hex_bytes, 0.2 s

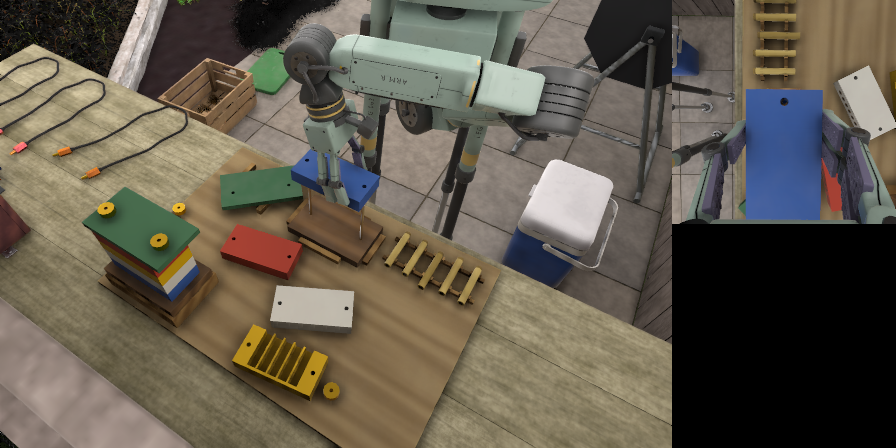R 24 634 583, 25 96 -16, -53 -1 -85, 74. Base. Camera 824, 0 80 61, 100 0 0

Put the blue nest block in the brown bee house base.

7DC7FD879800800800766800800800
